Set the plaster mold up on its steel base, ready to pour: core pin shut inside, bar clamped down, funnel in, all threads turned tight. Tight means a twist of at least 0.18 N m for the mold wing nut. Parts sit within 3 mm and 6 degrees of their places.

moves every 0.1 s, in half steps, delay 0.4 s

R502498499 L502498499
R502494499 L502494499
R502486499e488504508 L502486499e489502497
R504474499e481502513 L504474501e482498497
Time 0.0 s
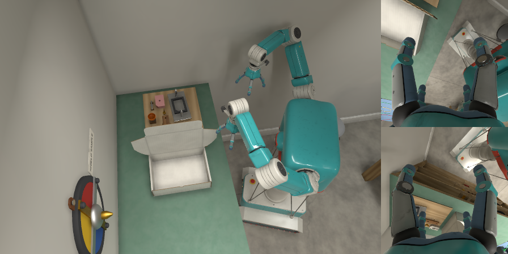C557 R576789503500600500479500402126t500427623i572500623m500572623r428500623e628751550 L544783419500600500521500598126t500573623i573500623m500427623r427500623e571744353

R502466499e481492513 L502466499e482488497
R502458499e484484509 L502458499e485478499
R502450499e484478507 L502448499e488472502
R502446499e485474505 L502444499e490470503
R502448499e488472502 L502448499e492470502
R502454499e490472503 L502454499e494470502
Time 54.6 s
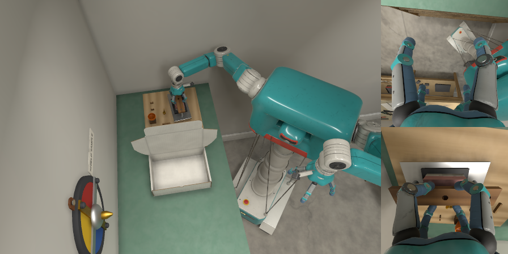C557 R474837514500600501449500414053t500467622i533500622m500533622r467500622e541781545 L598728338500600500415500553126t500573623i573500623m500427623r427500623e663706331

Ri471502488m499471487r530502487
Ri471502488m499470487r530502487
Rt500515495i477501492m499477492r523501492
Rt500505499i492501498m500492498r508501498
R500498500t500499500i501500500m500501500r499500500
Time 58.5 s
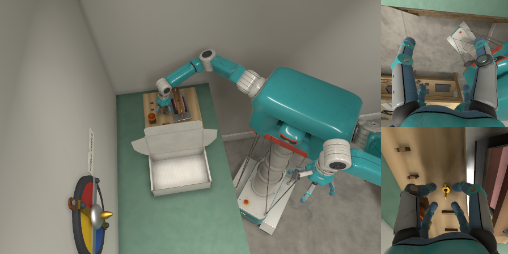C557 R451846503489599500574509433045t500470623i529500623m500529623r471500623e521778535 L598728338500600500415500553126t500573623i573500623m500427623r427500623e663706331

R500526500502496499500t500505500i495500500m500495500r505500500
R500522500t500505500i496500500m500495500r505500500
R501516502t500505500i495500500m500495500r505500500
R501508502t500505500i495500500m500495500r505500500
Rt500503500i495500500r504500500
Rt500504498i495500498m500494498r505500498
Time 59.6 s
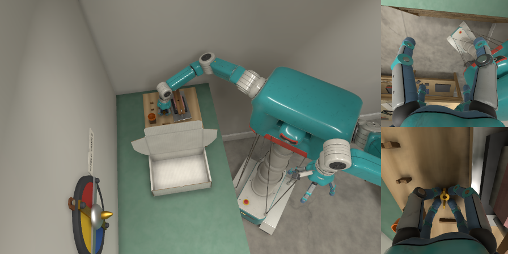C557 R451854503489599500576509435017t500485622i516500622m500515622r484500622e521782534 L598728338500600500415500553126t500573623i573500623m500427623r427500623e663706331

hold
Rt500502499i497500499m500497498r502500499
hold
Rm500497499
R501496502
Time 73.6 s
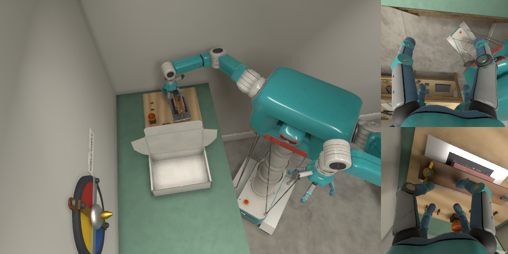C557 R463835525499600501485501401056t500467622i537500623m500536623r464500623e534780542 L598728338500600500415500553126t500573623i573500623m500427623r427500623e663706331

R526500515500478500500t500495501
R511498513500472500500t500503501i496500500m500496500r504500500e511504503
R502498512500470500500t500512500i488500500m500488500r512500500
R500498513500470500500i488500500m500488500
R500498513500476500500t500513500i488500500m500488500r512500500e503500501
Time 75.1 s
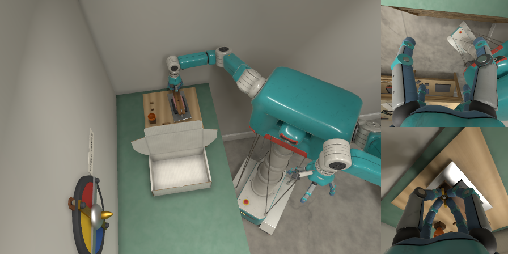C557 R470836534499600501524501403015t500485621i515500621m500514621r485500621e542781545 L598728338500600500415500553126t500573623i573500623m500427623r427500623e663706331

Rm500501500
R500498500500504500500
R500498500500526500500
R500498500500548500500
R502498499498558501500
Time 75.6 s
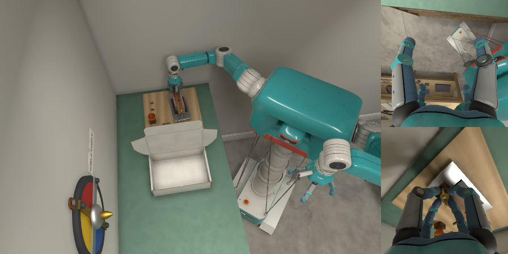C557 R470836534499600501524501403025t500481623i518500623m500519623r482500623e542781545 L598728338500600500415500553126t500573623i573500623m500427623r427500623e663706331

R503498501498562501500
R501500502500562500500
R500500500500560500500
R500498500500560500500t500501499
R500498500500562500500
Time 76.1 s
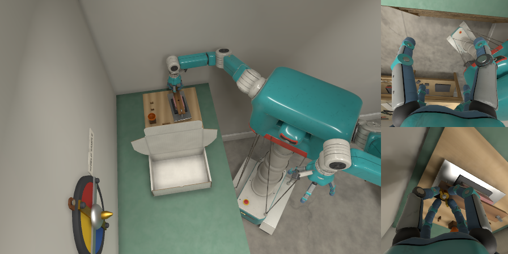C557 R470836534499600501477500403025t500481623i518500623m500519623r482500623e543784544 L598728338500600500415500553126t500573623i573500623m500427623r427500623e663706331

R500498500500562500500
R500498500500562500500
R500498500500560500500t500501500
R501498502500560500500e499526485
R500498500500562500500
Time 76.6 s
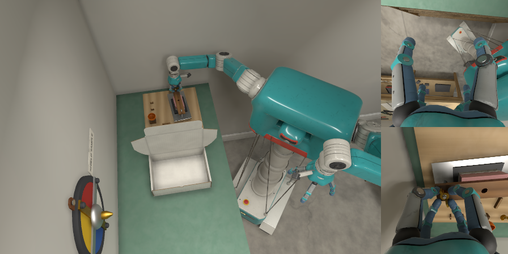C557 R470836534499600501432500427025t500481623i518500623m500519623r482500623e542789542 L598728338500600500415500553126t500573623i573500623m500427623r427500623e663706331

R500500500500562500500m500499500e502502499
R501500502501562502500
R501498502500562500500
R501498502498562501500e499502498
R501500502500558500500m500498500e502492506
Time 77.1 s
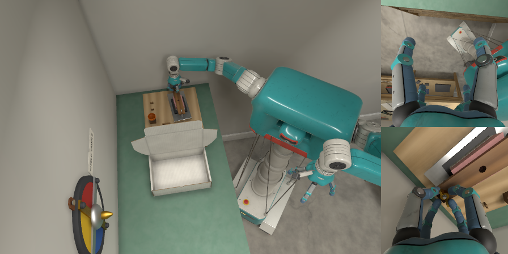C557 R470836534500600501402500480025t500481623i518500623m500519623r482500623e542793540 L598728338500600500415500553126t500573623i573500623m500427623r427500623e663706331

R501500502500536500500t500502499
R501498502500514500500
hold
R501500502t500503499m500497499
R501500502500500500500
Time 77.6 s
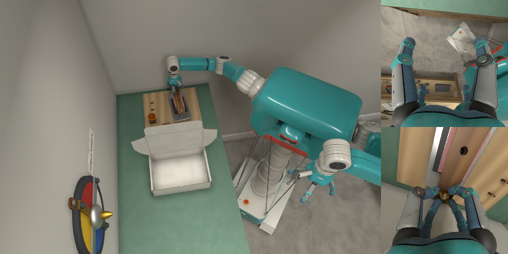C557 R470836534499600501403499524026t500480623i518500623m500520624r482500623e542793540 L598728338500600500415500553126t500573623i573500623m500427623r427500623e663706331

R501498502500486500500
R501498502500470500500
R501498502500462500500
R501496502500462500500
R500496500500476500500t500499500m500498499
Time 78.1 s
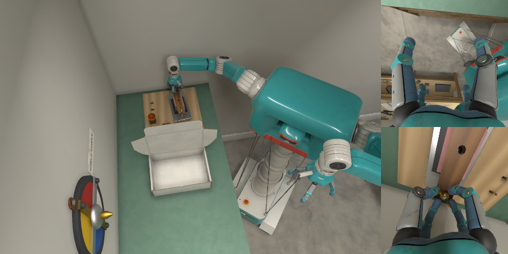C557 R470836534499600501401499516025t500481623i518500623m500519624r482500623e542792540 L598728338500600500415500553126t500573623i573500623m500427623r427500623e663706331

Rm500499499
Rm500501500
hold
R500496500t500495500i505500500m500506500r495500500
R499480498t500489500i511500500m500512500r489500500
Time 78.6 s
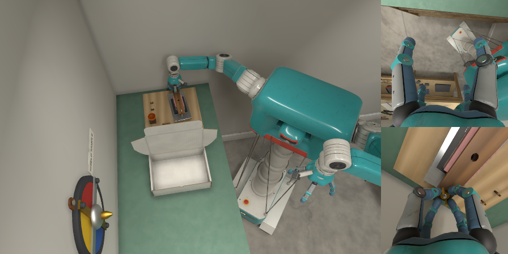C557 R470835534499600501400499494022t500482623i518500623m500517623r482500623e542790541 L598728338500600500415500553126t500573623i573500623m500427623r427500623e663706331

R498466492500496500500r489500500
R489468472500480500500
R478478451500464500500
R469492437500448500500
R466504427499438498500i501500500
R466508427499432498500
R467508433500430500500
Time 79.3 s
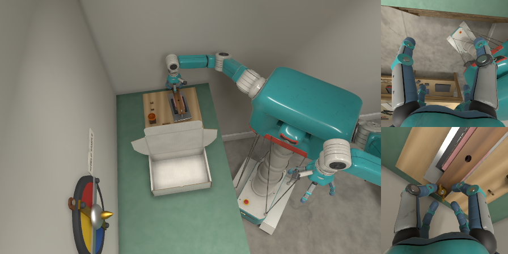C557 R468830530499600501401499484044t500471623i528500623m500529623r471500623e539787541 L599728338500600500415500553126t500573623i573500623m500427623r427500623e663706331

R471508436500430500500
R473508437500430500500
R471506438498430501500
R472506440498430501500
R472506442500430500500
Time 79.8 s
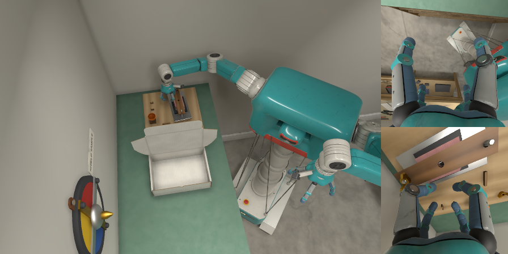C557 R458832509500600501433501426045t500471623i530500623m500530623r470500623e526785536 L598728338500600500415500553126t500573623i573500623m500427623r427500623e663706331

R474508441500430500500
R472508440500430500500
R471506438500430500500
R471506436500430500500
R472508433499430498500
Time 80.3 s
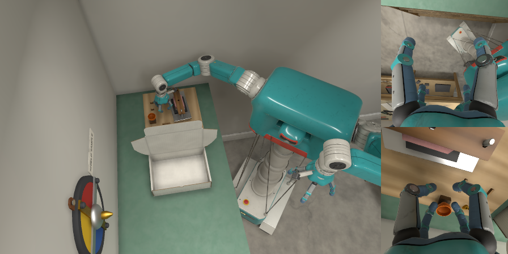C557 R451834493499600501492501400045t500471623i530500623m500530623r470500623e515782528 L598728338500600500415500553126t500573623i573500623m500427623r427500623e663706331

R469512430497430499500
R469516430498434501500
R474524441501444502500
R482532458501458502500
R491536478498474501500
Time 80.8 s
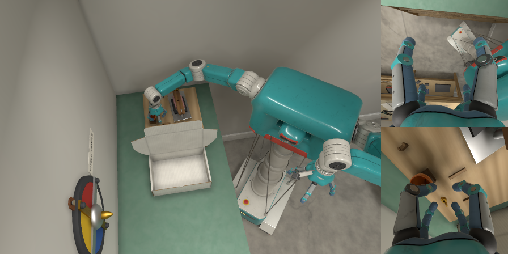C557 R443836477500600501549501413045t500471623i530500623m500530623r470500623e503781516 L598728338500600500415500553126t500573623i573500623m500427623r427500623e663706331

R498532494500488500500
R501518502500496500500
R503506501
hold
R501498502
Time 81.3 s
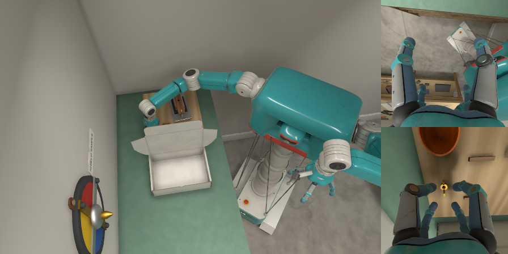C557 R438845465499600501579501439045t500471623i530500623m500530623r470500623e498785505 L598728338500600500415500553126t500573623i573500623m500427623r427500623e663706331

hold
hold
hold
R500512500t500504500i495500500m500496500r505500500
R498528501t500508500i491500500m500492500r509500500
R499532503t500511500i488500500m500489500r512500500
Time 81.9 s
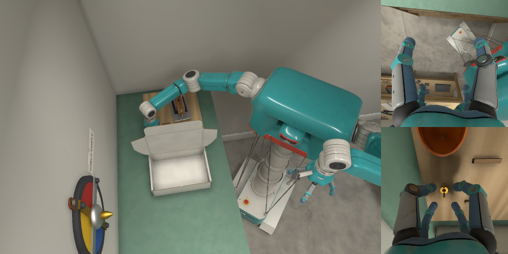C557 R438847465499600501580501440045t500471623i530500623m500530623r470500623e498786505 L598728338500600500415500553126t500573623i573500623m500427623r427500623e663706331

R501526502t500502500i496500499m500497499r504500499
Rt500505498i491500496m500491497r509500496
R500502500t500501500i499500500m500498500r501500500
Rt500504499i495500499m500496499r505500499
Rt500500501i501500502m500501502r499500502
